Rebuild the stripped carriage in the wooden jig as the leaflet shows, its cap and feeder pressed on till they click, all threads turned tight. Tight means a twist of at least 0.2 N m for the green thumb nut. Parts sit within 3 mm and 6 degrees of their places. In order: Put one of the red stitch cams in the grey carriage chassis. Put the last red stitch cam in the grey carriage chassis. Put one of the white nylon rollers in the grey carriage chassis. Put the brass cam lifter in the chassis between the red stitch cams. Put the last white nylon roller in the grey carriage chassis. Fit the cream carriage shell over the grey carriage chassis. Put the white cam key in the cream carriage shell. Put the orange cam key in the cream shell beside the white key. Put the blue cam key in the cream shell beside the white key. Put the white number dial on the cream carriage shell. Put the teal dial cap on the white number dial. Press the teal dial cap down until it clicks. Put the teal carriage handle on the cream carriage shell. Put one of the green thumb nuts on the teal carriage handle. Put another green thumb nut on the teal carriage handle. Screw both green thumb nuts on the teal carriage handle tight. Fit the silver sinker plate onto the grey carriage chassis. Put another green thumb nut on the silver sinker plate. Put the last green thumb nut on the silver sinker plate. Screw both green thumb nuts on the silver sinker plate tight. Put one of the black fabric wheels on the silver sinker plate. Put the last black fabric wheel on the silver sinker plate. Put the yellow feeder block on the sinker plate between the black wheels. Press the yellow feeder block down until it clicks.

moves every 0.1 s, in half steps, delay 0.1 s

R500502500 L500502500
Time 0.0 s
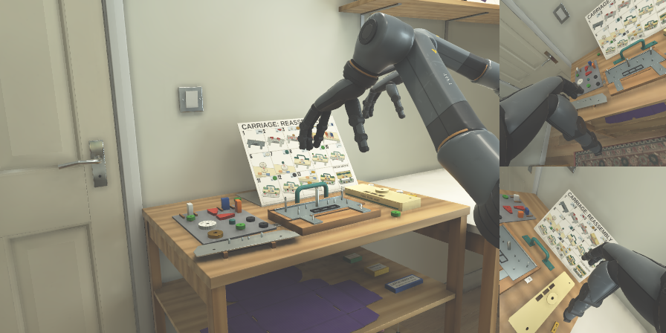C510 R604516552499600500429500571096t517487622i529606624m506607625r482607621e705500551 L545524445500600499571499429096t517513622i529394623m506393625r482393621e586540368

hold
R498504496496502502500
R493504490494502505500
R489506483488504508500
R486508478483506511500e500500500
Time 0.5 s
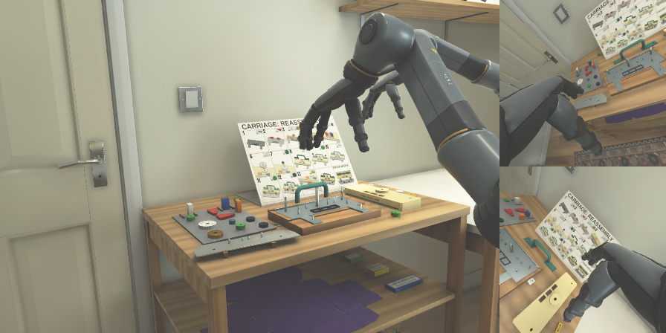C510 R603517551497600497430500571096t517487622i529606624m506607625r482607621e705500551 L545524445500600499571499429096t517513622i529394623m506393625r482393621e586540368

R483508471478508514500e500498500
R478506466473510518500e503504501
R477506460465514520500e503506501
R475504455459516521500e503506501
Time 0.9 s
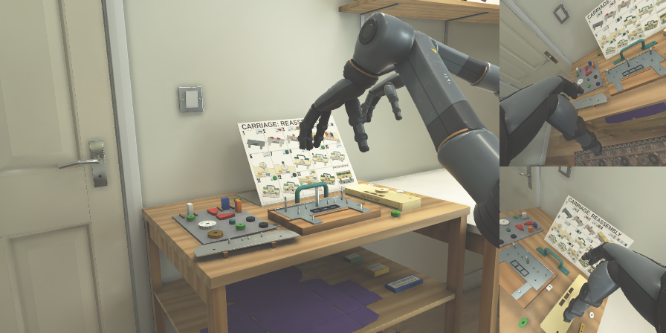C510 R599518543485597479435506575096t517487622i529606624m506607625r482607621e705502551 L545524445500600499571499429096t517513622i529394623m506393625r482393621e586540368

R473502451454518521500e503508501
R473498446448522522500e505512502
R472490445441524521500e505514502
R475482446433526518500e505514502
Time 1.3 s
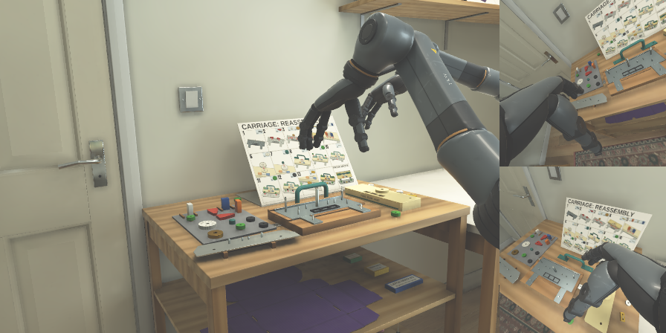C510 R593517533468583454443522579096t517487622i529606623m506607625r482607621e706504552 L545524445500600499571499429096t517513622i529394623m506393625r482393621e586540368

R476480447426530517500e500516500
R476472452420532514500e505520502
R477468458412534509500e503518501
R478462466406536505500e503516501
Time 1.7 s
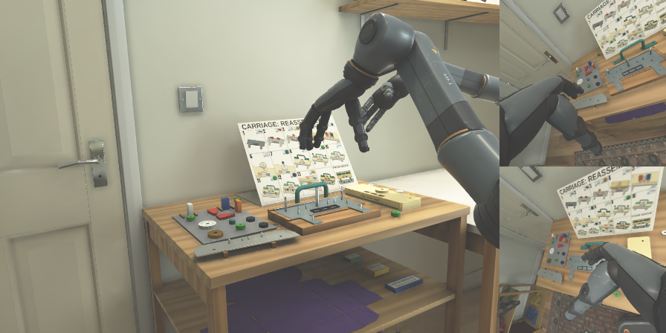C510 R586509519444538426456562565096t517487622i529606623m506607625r482607621e707508552 L545524445500600499571499429096t517513622i529394623m506393625r482393621e586540368

R479462477400538501500e507520501
R481460489393538496500e507520501
R483462502388538492500e504520500
R485464514384536487500e509522500
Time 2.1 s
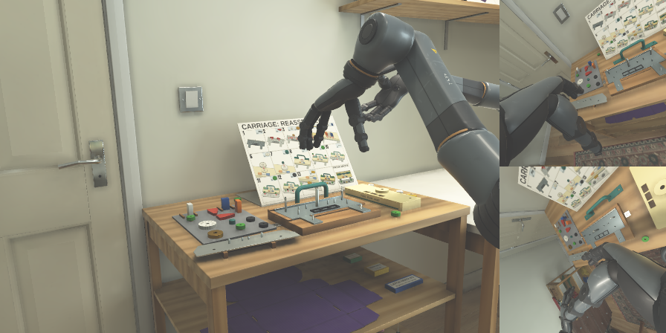C510 R581498515423483438469594513096t517487622i529606623m506607625r482607621e708512552 L545524445500600499571499429096t517513622i529394623m506393625r482393621e586540368

R487466522377534484500e509518500
R486470534372532482500e506520499
R486470543366530483500e504522498
R487470554357528483500e504520498
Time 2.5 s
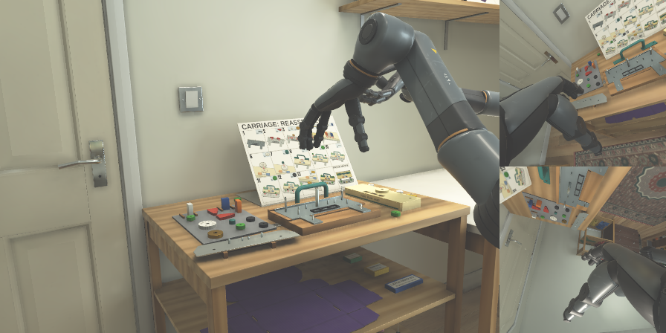C510 R578489523409459490474572435096t517487622i529606623m506607625r482607621e710517552 L545524445500600499571499429096t517513622i529394623m506393625r482393621e586540368

R487466563351528488500e501518497
R491466565360530493500
R492470560375530496500
R494478550394530498500e487502497
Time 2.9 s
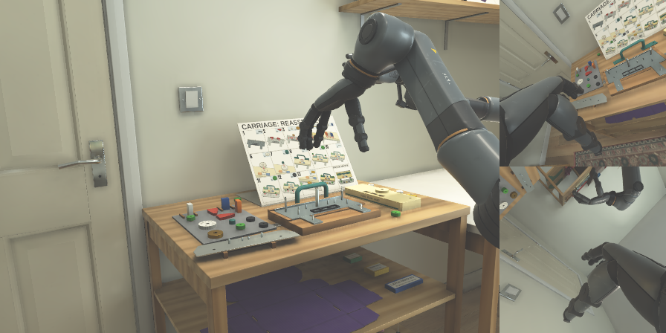C510 R575482539410488543459483410096t517487622i529606623m506607625r482607621e710521551 L545524445500600499571499429096t517513622i529394623m506393625r482393621e586540368

R498492539410528494500e483498497
R501510529424528487500e483496497
R505524515432526481500e481488498
R508536503438524475500e481486498
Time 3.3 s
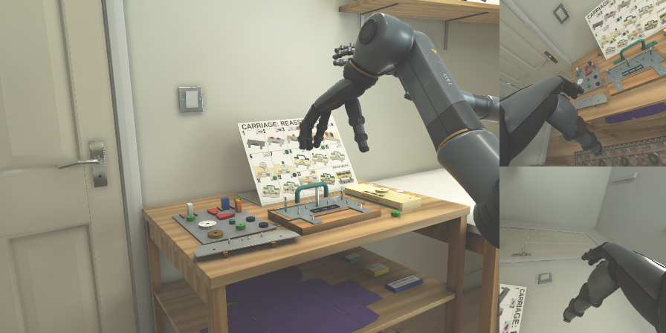C510 R575484547422528556441438449096t517487622i529606623m506607625r482607621e707522551 L545524445500600499571499429096t517513622i529394623m506393625r482393621e586540368

R513548495444524470500e481484498
R520558490449522465500e484482499
R526560489451522464500
R532558493452524464500
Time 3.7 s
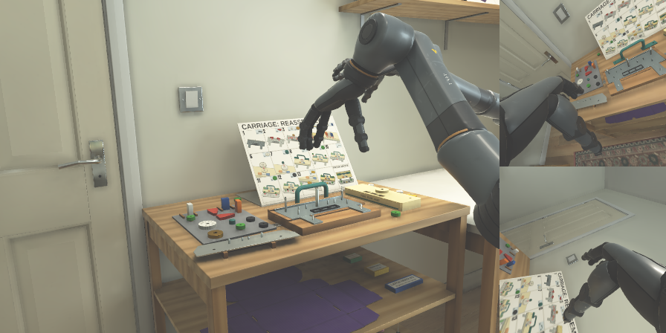C510 R579496546442566547421440487096t517487622i529606623m506607625r482607621e704520550 L545524445500600499571499429096t517513622i529394623m506393625r482393621e586540368

R538556499453528465500
R541550506457532468500e494476501
R542544512460536471500e496472502
R543536519462538474500e496472502
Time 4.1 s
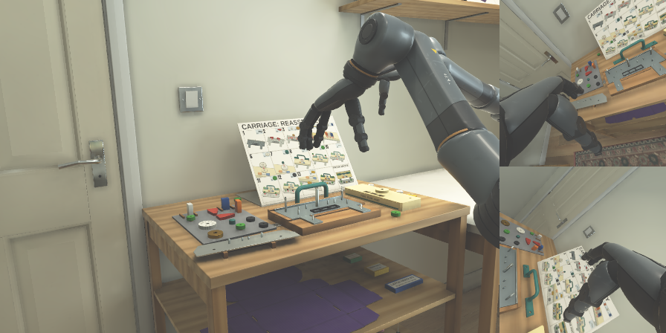C510 R588508546470591529410463523096t517487622i529606623m506607625r482607621e703517550 L545524445500600499571499429096t517513622i529394623m506393625r482393621e586540368

R541530519466538477500e494474501
R539522520470538481500e501474502
R537516519476536483500e498476501
R533512517481530485500e500482500
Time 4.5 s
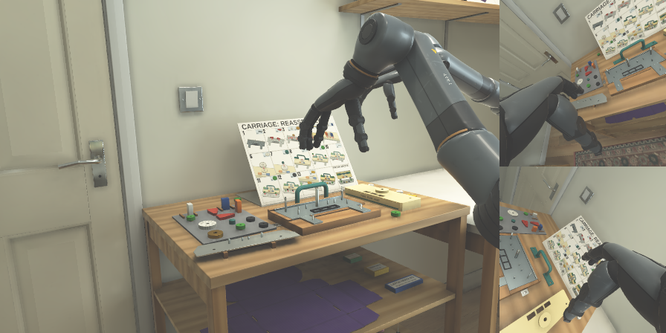C510 R597514549488599513416483551096t517487622i529606623m506607625r482607621e703513551 L545524445500600499571499429096t517513622i529394623m506393625r482393621e586540368

R527508513486524489500e498482501
R519506511489520492500e496486500
R513506507493514495500e496490500
R508504503496508497500e498492501
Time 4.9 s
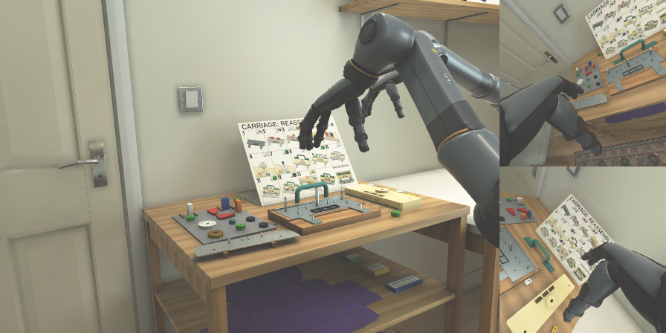C510 R603516552498600502427497568096t517487622i529606623m506607625r482607621e703510551 L545524445500600499571499429096t517513622i529394623m506393625r482393621e586540368

R503502501
hold
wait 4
R500504500
hold
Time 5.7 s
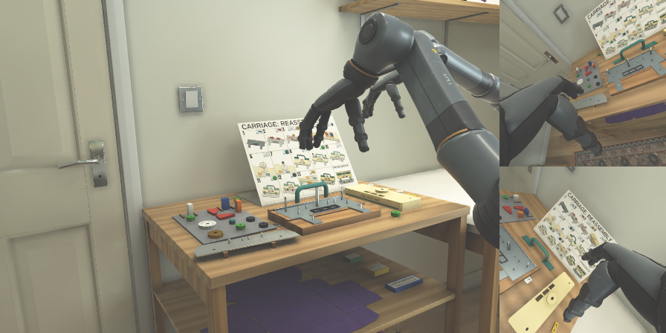C510 R604516552499600500429499571096t517487622i529606623m506607625r482607621e703509551 L545524445500600499571499429096t517513622i529394623m506393625r482393621e586540368

hold
hold
B497500497
B490500488
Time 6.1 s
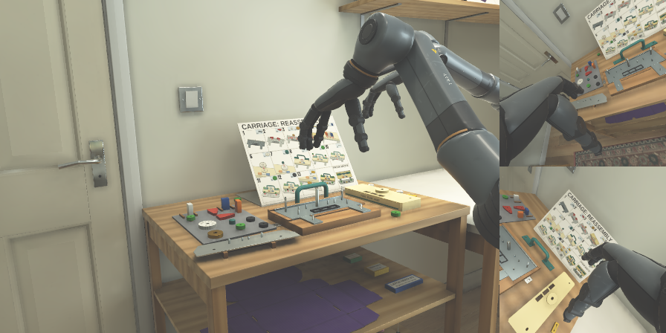C510 R604516552499600500429499571096t517487622i529606623m506607625r482607621e703510551 L545524445500600499571499429096t517513622i529394623m506393625r482393621e586540368

B481500475
R507498496500500500500 B471501461
R510498497 L508498498 B462502450
L507498501 B455503442
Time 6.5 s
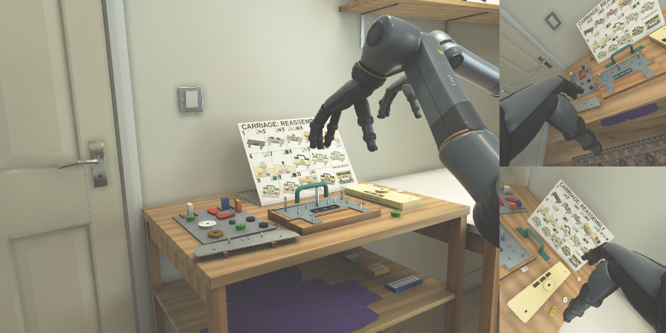C510 R622517553500600500435500576096t517487622i529606623m506607625r482607621e717510545 L553525451500600499564499423096t517513622i529394623m506393625r482393621e588540370

R504500498 B449503436
B443504429
R501500497 B440504424
B438505422
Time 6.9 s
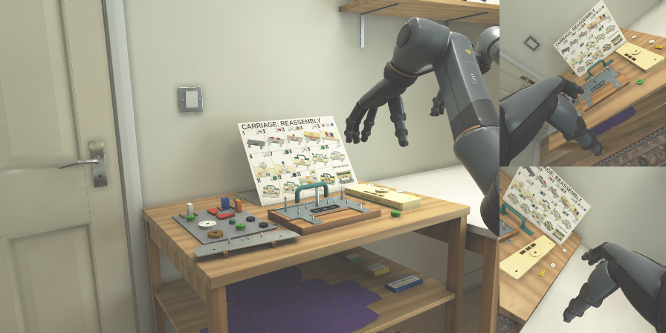C510 R663517548500600500452500588096t517487622i529606623m506607625r482607621e753510522 L576524462500600499548499412096t517513622i529394623m506393625r482393621e592540375

B438505422
B440504425
B443504431
B448503437
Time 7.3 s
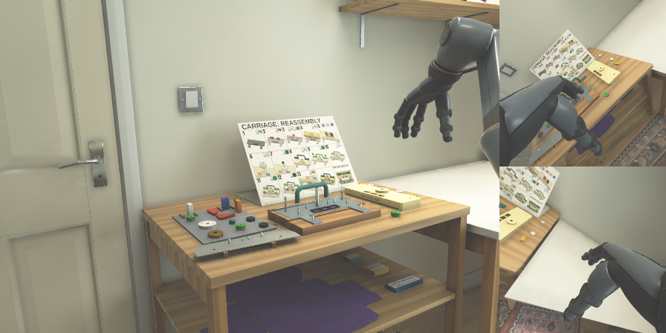C510 R710516531499600500474500596096t517487622i529606623m506607625r482607621e790509486 L604524468499600499526499403096t517513622i529394623m506393625r482393621e600540380

B454503443
B461502452
B469502461
R492502497 L494504496 B478501474
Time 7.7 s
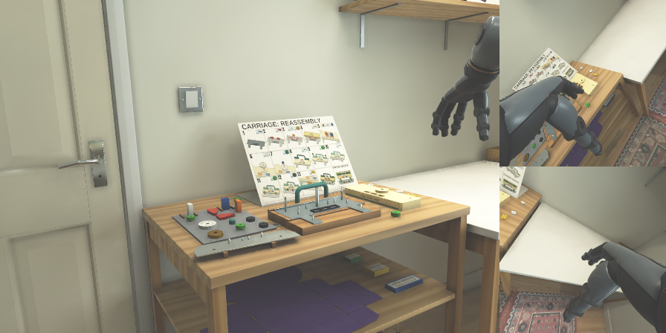C510 R740517513499600500490500600096t517487622i529606623m506607625r482607621e812509453 L625524469499600499510499400096t517513622i529394623m506393625r482393621e607540382

R491502500 B488501487
R491504505 L492506502 B497501499
B501501509
B501501519
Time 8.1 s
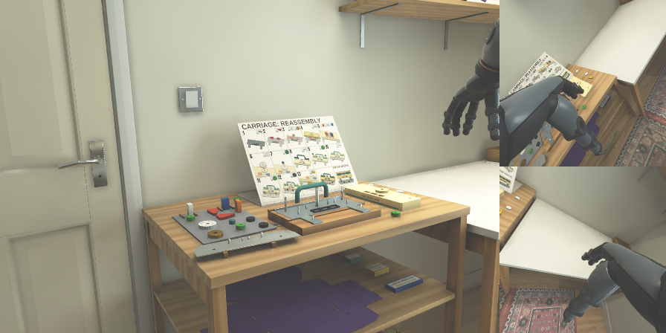C510 R744516509499600500493500600096t517487622i529606623m506607625r482607621e817509442 L628524467499600499507499400096t517513622i529394623m506393625r482393621e608540382

B500501531
R495498491 L495500489 B500501542
R492498493 B500501552
B500501560
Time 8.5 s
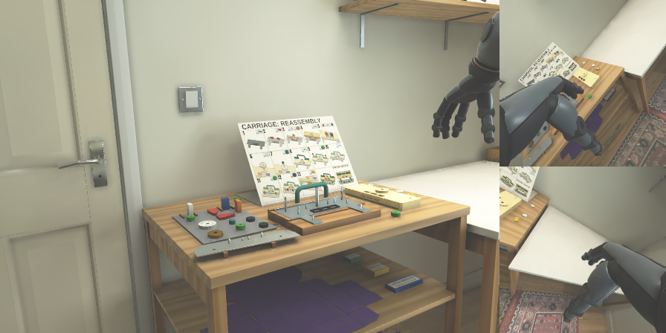C510 R728516509499600500483500599096t517487622i529606623m506607625r482607621e809509450 L617524456499600499517499401096t517513622i529394623m506393625r482393621e606540371

L497504499 B500501567
R504504503 L503502501 B499501573
B499501577
B500501579
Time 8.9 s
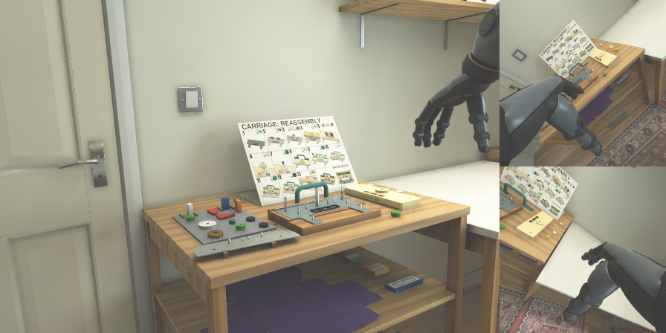C510 R695517505500600500463500593096t517487622i529606623m506607625r482607621e789510463 L598524430500600499536499407096t517513622i529394623m506393625r482393621e605540347

R496500497500498500500 L498502496 B500501580
B500501579
B499501576
B499501572
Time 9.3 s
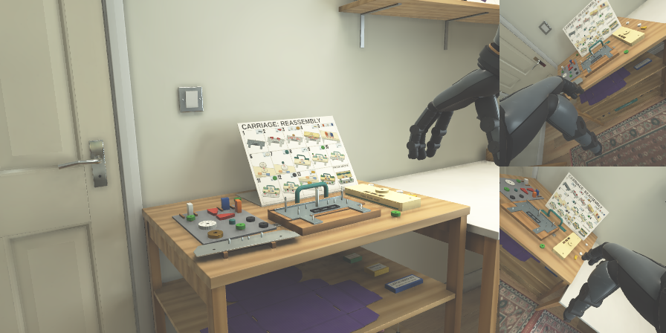C510 R659516492500600500442500581096t517487622i529606623m506607625r482607621e761510474 L582525396500600499557499418096t517513622i529394623m506393625r482393621e610540318

B499501565
R503502501 B499501559
B499501549
R503502501 L501502502 B500501540
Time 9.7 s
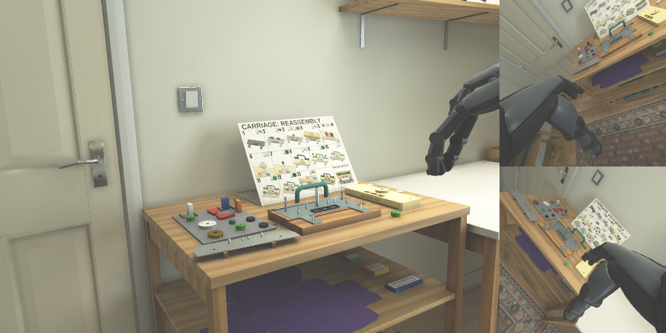C510 R634516476500600500427500569096t517487622i529606623m506607625r482607621e736509477 L577524367500600499572499431096t517513622i529394623m506393625r482393621e619540294

L502502504 B500501529
R504502503 B499501518
R504504504500502500500 L500502504
L502500504 B504501498
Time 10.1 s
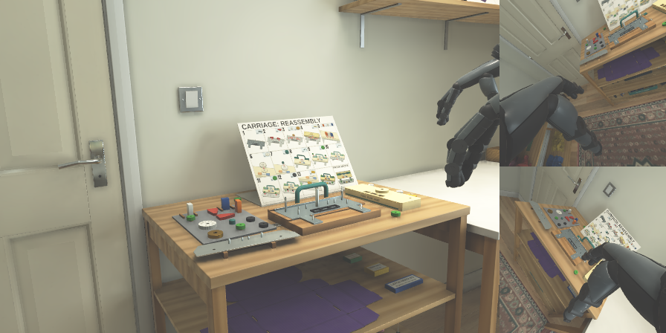C510 R625516468500600500422500563096t517487622i529606623m506607625r482607621e724510477 L576525356500600499577499436096t517513622i529394623m506393625r482393621e625540284

B513501492
R495504503 B524501483
B533500472
R494508505 L492508506 B541499463
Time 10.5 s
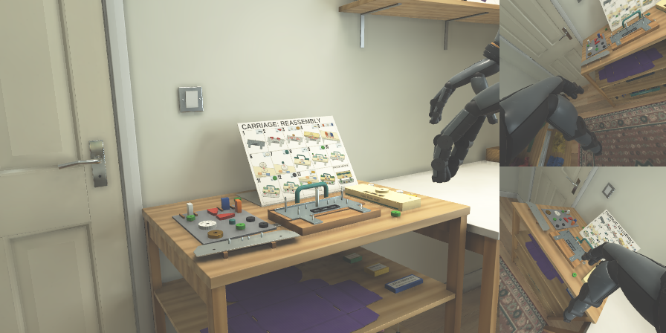C510 R621516473499600500423499564096t517487622i529606623m506607625r482607621e720510481 L572524361500600499577500436096t517513622i529394623m506393625r482393621e621540287

L499504507 B549498458
B556497456
R500504504 L500502504 B561497455
B565496455
